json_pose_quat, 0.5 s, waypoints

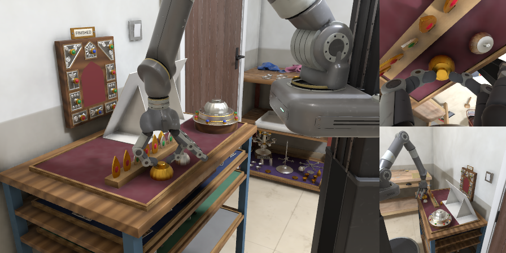R 478 -17 53, -2 -1 -100, -94 -34 2, 25, tips 0 -25 158, 30 124 158, 0 23 160, -30 124 158. Base. Camera 380 871 486, 2 -94 -34, -100 -2 0
{"arm": {"position": [0.478, -0.017, 0.053], "rotation": [0.008, 0.818, -0.576, -0.007], "gripper": 0.025, "thumb": [0.000, -0.025, 0.158], "index": [0.030, 0.124, 0.158], "middle": [0.000, 0.023, 0.160], "ring": [-0.030, 0.124, 0.158]}, "base": [0.000, 0.000, 0.000]}

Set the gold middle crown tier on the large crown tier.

{"arm": {"position": [0.478, -0.017, 0.054], "rotation": [0.009, 0.818, -0.575, -0.006], "gripper": 0.015, "thumb": [0.000, -0.020, 0.158], "middle": [0.000, 0.018, 0.160], "ring": [-0.030, 0.125, 0.157]}}
